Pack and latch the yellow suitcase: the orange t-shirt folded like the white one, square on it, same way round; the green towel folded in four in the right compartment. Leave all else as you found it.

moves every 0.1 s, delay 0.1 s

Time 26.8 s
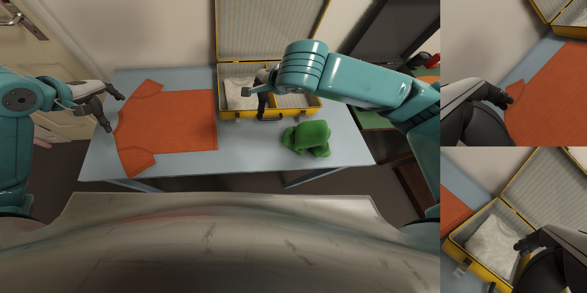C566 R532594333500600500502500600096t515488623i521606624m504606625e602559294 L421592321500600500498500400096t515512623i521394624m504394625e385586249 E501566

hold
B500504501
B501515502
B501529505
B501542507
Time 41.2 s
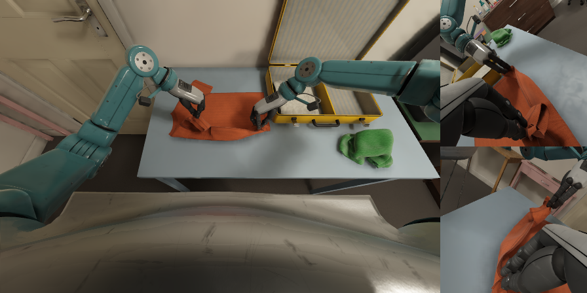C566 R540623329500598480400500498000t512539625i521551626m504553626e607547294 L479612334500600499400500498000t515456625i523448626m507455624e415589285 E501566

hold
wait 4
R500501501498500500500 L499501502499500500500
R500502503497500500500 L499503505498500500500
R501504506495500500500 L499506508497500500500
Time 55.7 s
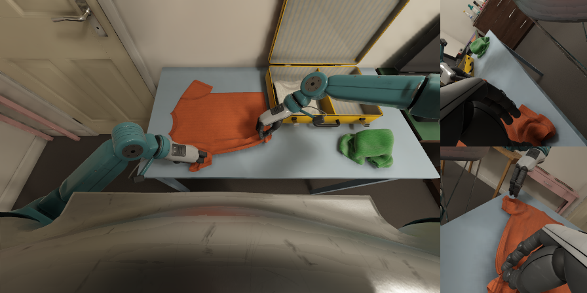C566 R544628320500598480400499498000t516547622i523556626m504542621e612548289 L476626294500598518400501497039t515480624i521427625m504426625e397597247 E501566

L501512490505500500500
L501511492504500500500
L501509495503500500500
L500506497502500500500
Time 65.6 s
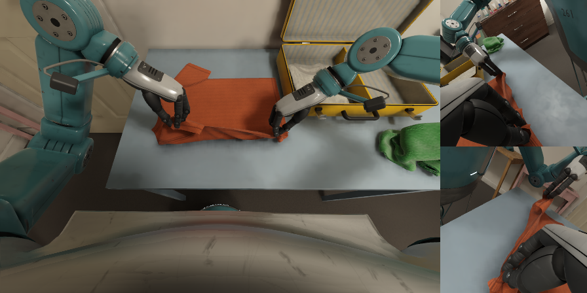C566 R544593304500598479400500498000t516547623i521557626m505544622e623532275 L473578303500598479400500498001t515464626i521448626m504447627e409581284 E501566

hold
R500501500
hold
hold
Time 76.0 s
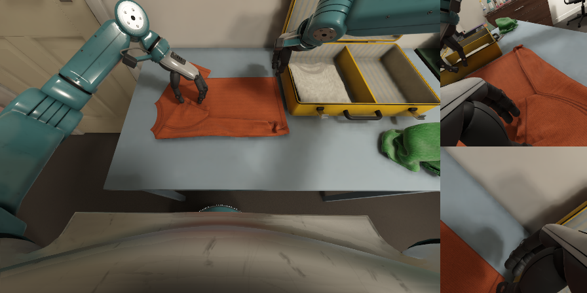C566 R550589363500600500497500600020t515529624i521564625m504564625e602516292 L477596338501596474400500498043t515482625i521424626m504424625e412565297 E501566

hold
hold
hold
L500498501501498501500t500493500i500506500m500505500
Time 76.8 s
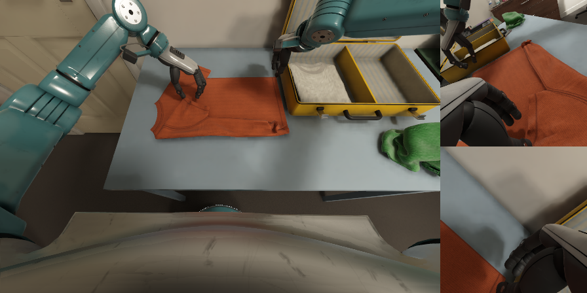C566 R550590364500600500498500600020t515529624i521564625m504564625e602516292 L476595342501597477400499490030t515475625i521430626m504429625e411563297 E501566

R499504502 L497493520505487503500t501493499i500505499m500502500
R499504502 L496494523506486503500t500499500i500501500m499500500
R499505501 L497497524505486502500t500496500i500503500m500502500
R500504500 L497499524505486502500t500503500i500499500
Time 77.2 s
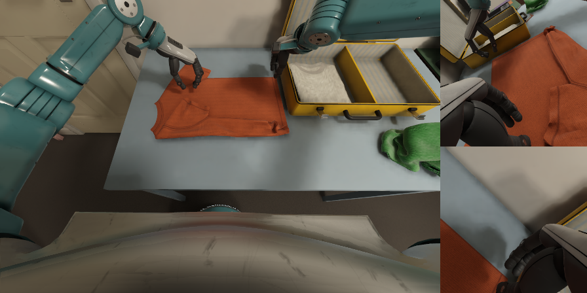C566 R549592364500600500498500600020t515529624i521564625m504564625e601517293 L475592350500599484404496472023t515471624i521434625m504431625e410560298 E501566

R501504500 L497500524504486502500i500499500
R501504500 L497502525504486501500
R501505500 L497503528504486501500t500501500
R500505500 L496503530504486501500
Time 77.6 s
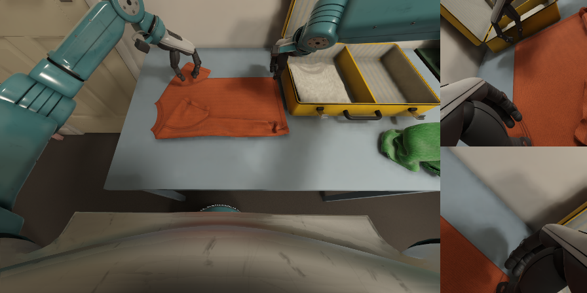C566 R550593364500600500498500600020t515529624i521564625m504564625e601518293 L474593361501599489412496453025t515473624i521433625m504433625e412559299 E501566

R500505500 L497502531504486501500
R501505500 L497503530504485501500
R501505500 L497504528504485502500
R501505500 L497504523504486502500
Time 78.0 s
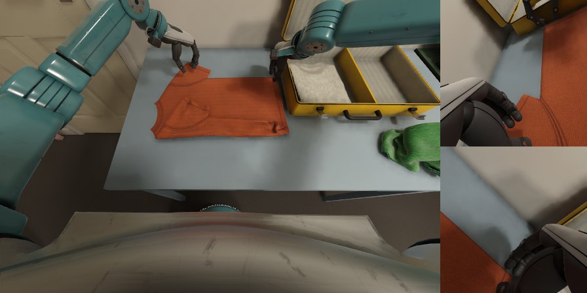C566 R550596364500600500498500600020t515529624i521564625m504564625e601519294 L473594374501600495424498435025t515473624i521433625m504433625e416557302 E501566

R500505500 L498504519504486501500
R500505500 L498506515503488501500
R500506500 L499508513502490501500
R500506500 L500510509501492500500
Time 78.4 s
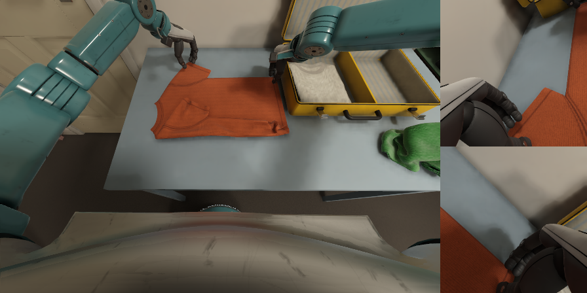C566 R550598364500600500498500600020t515529624i521564625m504564625e601521294 L472596382500600499437499422025t515473624i521433625m504433625e420557303 E501566

R500504500 L499509505501494500500
L499506502
L500502501
hold
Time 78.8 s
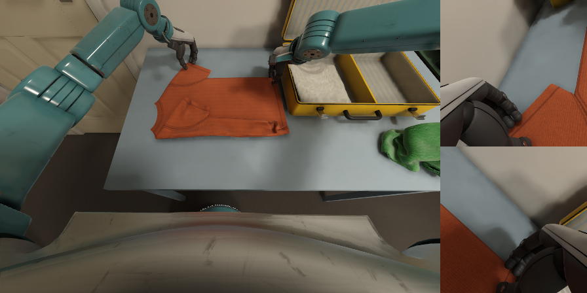C566 R550599364500600500498500600020t515529624i521564625m504564625e601522294 L471599384500600500443500418025t515473624i521433625m504433625e421558303 E501566

R500501500
L500500499500499500500
hold
L500500500
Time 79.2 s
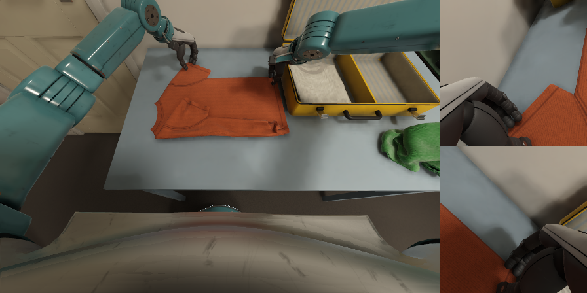C566 R550599364500600500498500600020t515529624i521564625m504564625e601522294 L472599384500600500443500418025t515473624i521433625m504433625e421558303 E501566

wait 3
R500501500 L500501500
R500502500 L500502500
R500503500 L500504500
R500503500t500502500i500499500e498498501 L500503500
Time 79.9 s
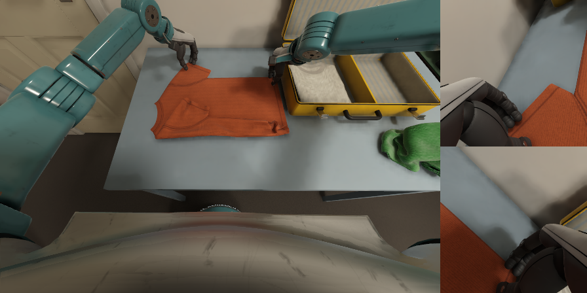C566 R550600364500600500498500600020t515529624i521564625m504564625e601522294 L472599384500600500443500418025t515473624i521433625m504433625e421559303 E501566

Rt500506499i500497500m500498500 L500502500
Rt501509498i500495499m500497499
hold
R500501500t500503500i500498500m500499500
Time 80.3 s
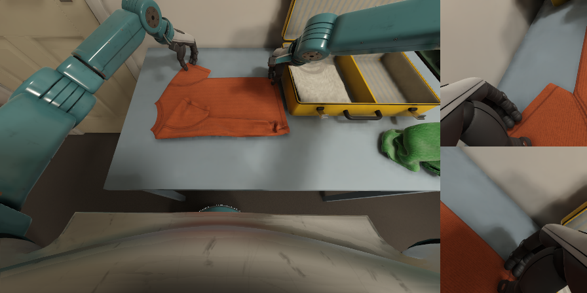C566 R550600364500600500498500600013t516534623i521562625m504563625e600521295 L472600384500600500443500418025t515473624i521433625m504433625e421559303 E501566

Rt499499501i500501501 Lm499500500
Rt499497501
Rm500499501
Li500500501
hold
Rt500501500i500499500m500499500 Lt500497500i500503500m500503500
Rt500506499i500496499m500498499 L499502499t500496500i500506499m500505500
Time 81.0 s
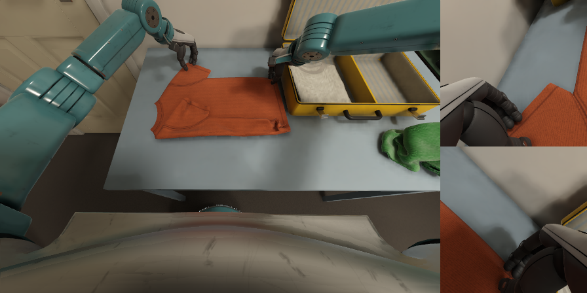C566 R550600364500600500498500600011t515534624i521560625m504561625e600521295 L472600384500600500443500418025t515473624i521434626m504433625e421559303 E501566

Rt501508498i500494498m500497499 L499502498t500496500
R500501499t501507498 L498501498t500496500i500505500m500505500
R500501499t500505499m500498500 L498501498t500496500i500504500m500504500
Rt500504499 L498501498t500496500i500504500m500505500
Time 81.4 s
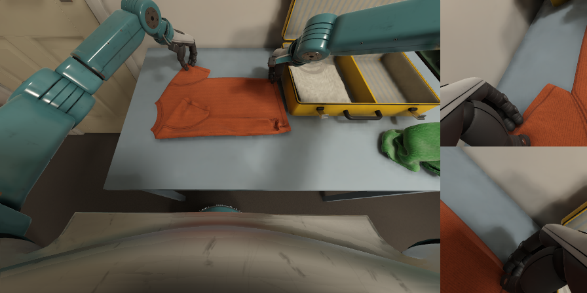C566 R550600364500600500498500600002t516540622i521556624m504558624e600521295 L471600383500600500443500418015t515469624i521440625m504439625e420559302 E501566

Ri500498500 L499501498t500496500i500505500m500505500
R500501499t500504499i500497500m500498500 L499501498t500496500i500504500m500505500
L499501498t500495500i500505500m500505500
Rt500505499i499496499 L499501498t500495500i500505500m500505500
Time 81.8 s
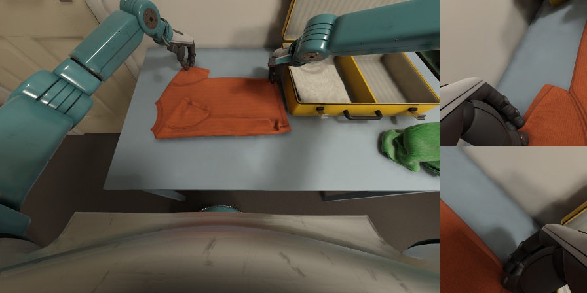C566 R550600364500600500498500600001t516541623i521556624m504557624e600521294 L471600382500600500443500418005t515465624i521445625m504445625e419559302 E501566

Rm500498499 L499501499t500495500i500505500m500505500e497497500
Rt500506498 Lt500495500i500505499m500505500
R501502500i500495498m500497499 Lt500493500i500505499m501505500
Lt500494499i500503499m501501499
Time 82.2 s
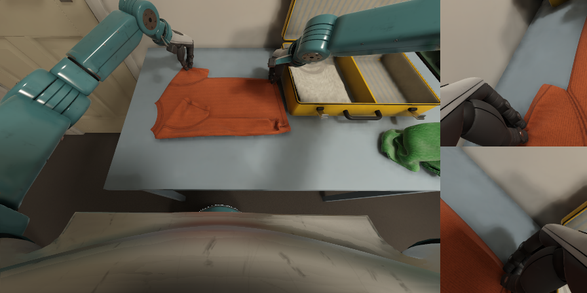C566 R550600364500600500498500600000t516541623i521556625m504556624e600521295 L470600382500600500443500418000t515462625i521448626m504450626e418559302 E501566

Lt501490497i499507498m501503498
Lt501486495i499509496m500505497
Lt501484494i499510496
Lm500506498
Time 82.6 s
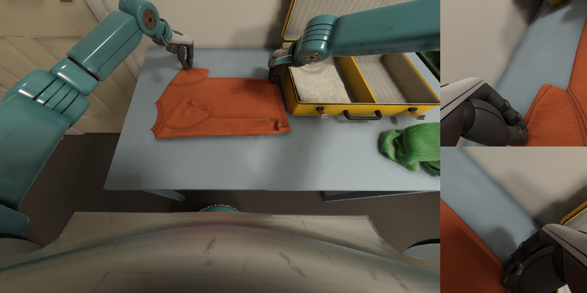C566 R550600364500600500498500600000t516541623i521556624m504556624e600521294 L470600382500600500443500418000t515461626i522449626m504450626e418559302 E501566

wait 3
R500501499501500500500 L500499497500501500500
R500500498 L500496494
R500498496502500500500 L499491490501501500500
R500496495503500500500 L500486487502502500500
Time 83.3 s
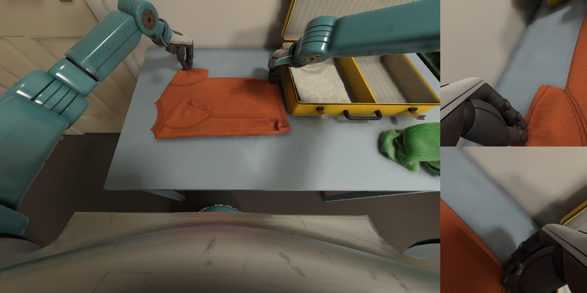C566 R550600363500600501498499600000t516541623i521556624m504556624e601521294 L470599381500600500443500418000t515462625i522450626m504451626e417559301 E501566

R500495494504500500500 L500483483502502500500
R500494494504500500500 L501482481502502500500
R500495493504500500500 L500481480503503500500
R500495493504500500500 L500482479503503500500
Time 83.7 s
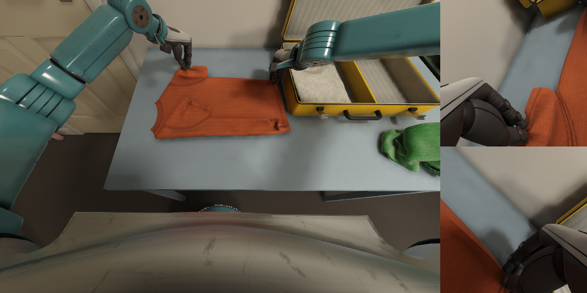C566 R550598361500600507498493600000t516541623i521556624m504556624e604521292 L470592373500600504440503420000t515462625i522450626m504452626e409559298 E501566

R500496492505500500500 L500483478502503500500
R500496492505500500500 L501484477502503500500
R500496492505500500500 L501485477503504501500
R500496492506500500500 L500486476503505501500
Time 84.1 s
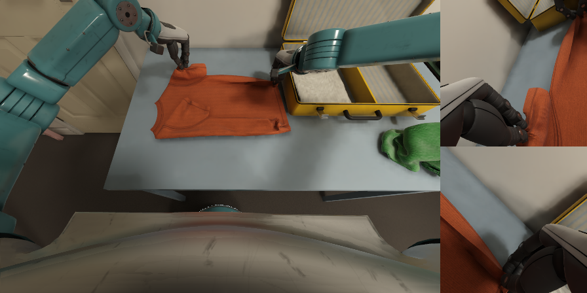C566 R550596358500599513498487599000t516541623i521556624m504556624e606522290 L470585365500600508437506422000t515461625i522450626m504452626e404558296 E501566

R500497491506500500500 L500486476504506501500
R500497491506500500500 L501487476504506500500
R499497492506500500500 L501489478503505501500
R500498493505500500500 L501491481502505501500
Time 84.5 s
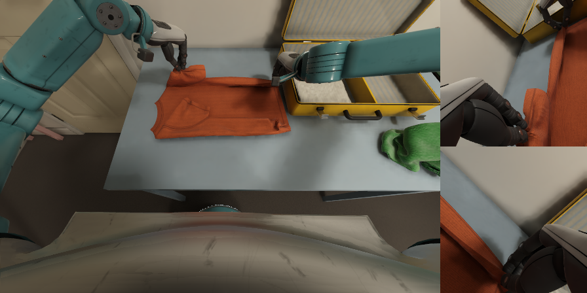C566 R550595355500598521498479598000t516541623i521556624m504556624e610523288 L470579355500599514431510428000t515461625i522450626m504451626e398557292 E501566

R500499494504500500500e504501497 L501493486502504500500
R500499496e502499498 L500495490502502500500
R500499498501500500500e501499499 L500497494501501500500
Re500500500
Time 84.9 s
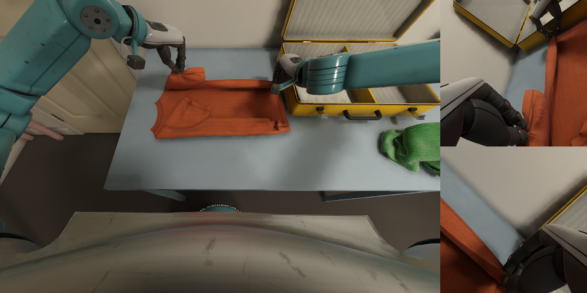C566 R550594353500596527498473596000t516541623i521556624m504556624e611524287 L471577349500598517428512432000t515461625i522450626m504451626e395557290 E501566

R500501500
hold
hold
hold
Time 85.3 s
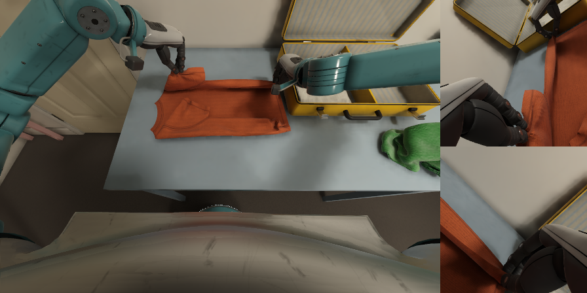C566 R550594352500596527498473596000t516541623i521556624m504556624e611524287 L471576348500598518427512432000t515461625i522450626m504451626e394557290 E501566

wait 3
R500500499501500500500 L500502497500501500500
R500500498502500500500 L500503494501502501500
R500501496503500501500 L500504490503503501500
R500501495504500501500 L500506486504504501500
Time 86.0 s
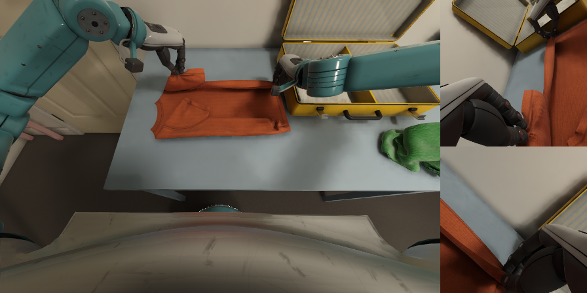C566 R550594352500596528498472596000t516541623i521556624m504556624e611525286 L471577347500598518426512433000t515461625i522450626m504451626e394557289 E501566

R500501493505500500500 L500508483504505501500e489501489
R500501493506500500500 L500509481504506502500
R500502492507500500500 L500509480504506502500
R500503492507500500500 L500510480505506502500
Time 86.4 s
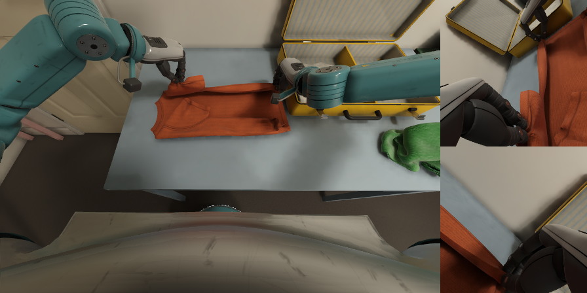C566 R550594350499594535498465594000t516541623i521556624m504556624e613527285 L471580341499597524422514439000t515461625i522450626m504451626e390558285 E501566

R500503493507500500500 L499511481505507502500
R500503493506500500500 L500511481504507502500
R500503493506500500500 L500512482504506502500
R500503492507500500500 L500513482504506502500
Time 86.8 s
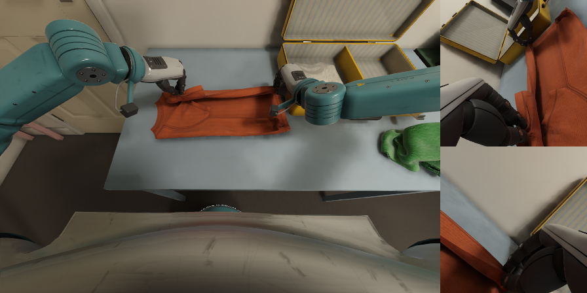C566 R550595347499590544498456590000t516541623i521556624m504556624e614532285 L471584333499595531416516448000t515461625i522450626m504451626e386560280 E501566

R500503492507500500500e503516497 L500513483504507503500
R500504493507500500500e504517496 L500513483504507503500
R500504494507500500500 L500513485504506502500
R500503495506500500500 L500511487503505502500
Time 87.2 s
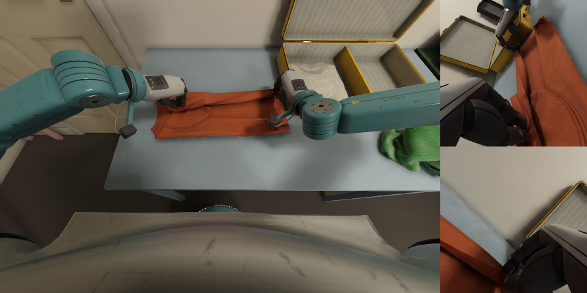C566 R550596344499585553498447585000t516541623i521556624m504556624e616537283 L471589326499593537411516457000t515461625i522450626m504451626e382561275 E501566

R499503495504500500500 L500510491502504502500
R500502497503500501500 L500507494501503501500
hold
hold
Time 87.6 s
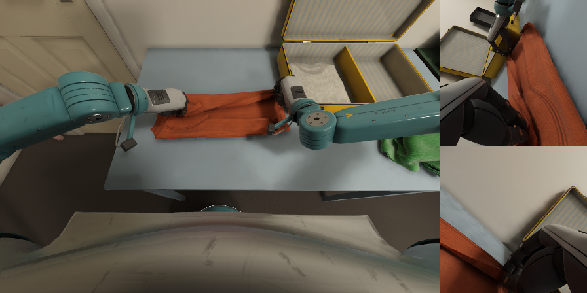C566 R549597343499581558498442581000t516541623i521556624m504556624e616541283 L471593322499592540408515463000t515461625i522450626m504451626e381562271 E501566

R500501500
hold
hold
hold
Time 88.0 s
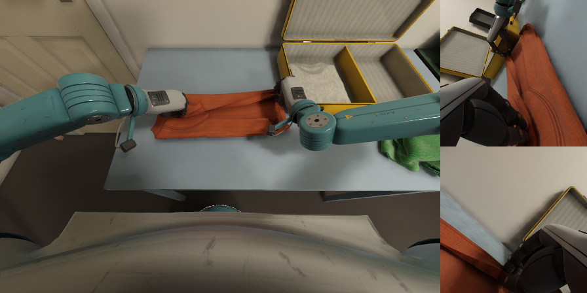C566 R550598343499581559499441581000t516541623i521556624m504556624e616541283 L471593322499592540408515464000t515461625i522450626m504451626e381562271 E501566

Rt500504499i500496499m500499500 Lt501487496i498507497m501502498
Rt500497500i500502500m500504500 L500500499t501500499i499495501m500491500
Rt500489501i500509501m500509501 Lt501515499i500482501m500480500
Rt500486502i500511501m500511501 Lt500522500i500476500m500476501
Lt500520500i500480499m500485500
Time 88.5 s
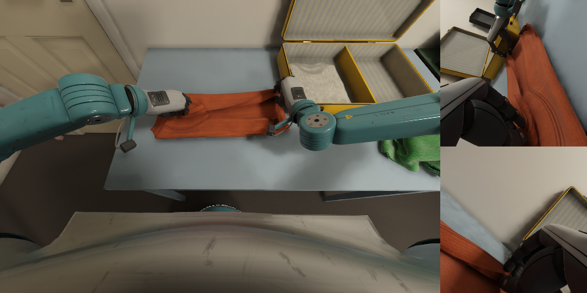C566 R550598343499581559499441581012t516535624i521561625m504562625e616541283 L471593322499592540408515464014t515468625i521439627m504438626e381562271 E501566

Ri500504500 Lt500510500m500490499
L500500500501500500500
R500500499t499498500
Rt499498500
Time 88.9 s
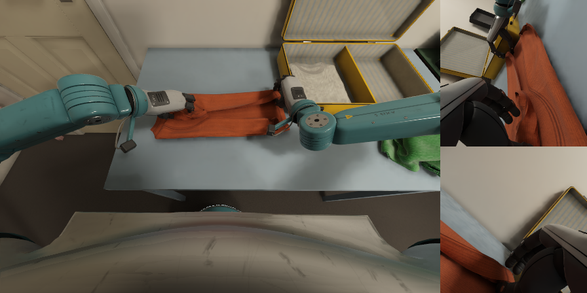C566 R550597342499581559499441581024t515528625i521567625m504567626e616541283 L470593322499591541408516464044t515482625i521424625m504424625e381563271 E501566

Rt499497500
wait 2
Rt500498500 L500500499
R500500499
L500500499
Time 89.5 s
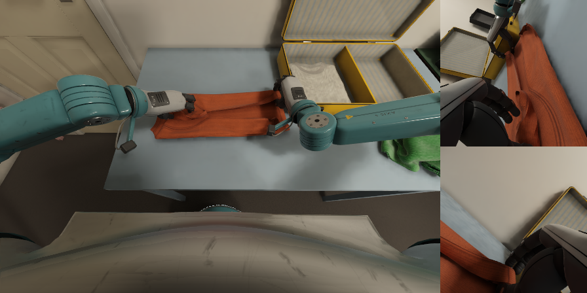C566 R550597342499581559499441581026t515526624i521567625m504567626e616541283 L470593321499591541408516464044t515483625i521424625m504423625e381563271 E501566

R500501499t500498500
R500501499 L500500499
hold
R500500499 L500500499
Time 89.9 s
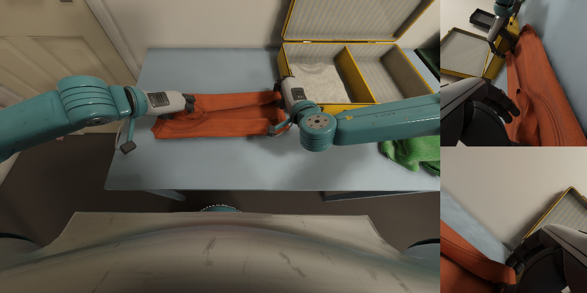C566 R550597342499581559499441581026t515526624i521567625m504567626e616541283 L471593321499591541408516464044t515483625i521424625m504423625e380563271 E501566

hold
hold
Rt501498500
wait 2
Rt500498501
hold
R500500499499500499500t500499501 L501499500499501501500
R500500498497500499500 L501497500498501501500
R500500497495500500500 L501495501498502501500
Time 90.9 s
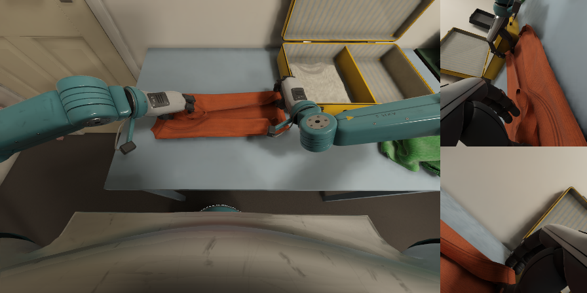C566 R550597341499581558498442581026t515526624i521567625m504567626e616541283 L471593321499591541408515464044t515483625i521424625m504423625e381562271 E501566

R499500495494500500500 L500494501497503501500
R499500494493500500500 L501493501496504501500
R499499493491500500500 L501492502495504501500
R500499493490500500500 L502491503495504501500
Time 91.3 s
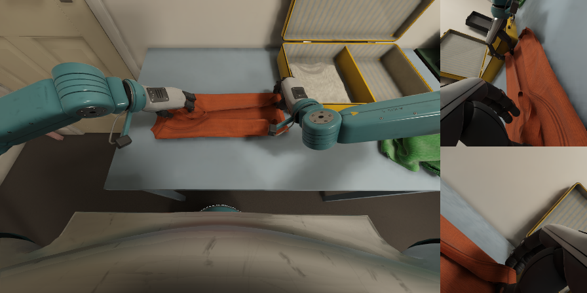C566 R549597339499586551498449586026t515526625i521567625m504568626e616539282 L471591321499593537406512467044t515483625i521424625m504423625e381560273 E501566

R499499492491500500500e501488500 L502491504495505502500
R499499492491500499500t500500499 L502492506495506502500
R499499492490500499500t500501500 L503492509496507502500
R499499491490500500500t500501500 L503492513496507502500
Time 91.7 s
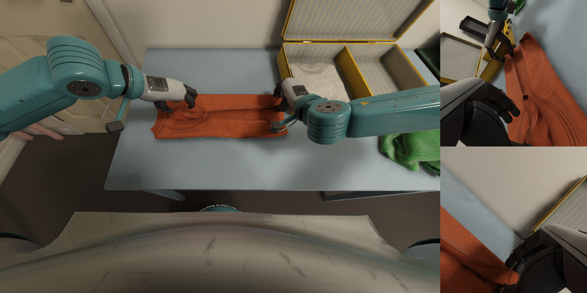C566 R549597335500593538498462593027t515526624i521567625m504568626e617534282 L472587323499596529404507474044t515483625i521424625m504423625e384557279 E501566

R499499491491500500500 L504493517495507502500
R499499491492500500500 L504494519495507501500
R499499492493500500500 L504495518496506501500
R499499494494500500500 L503496514498504501500
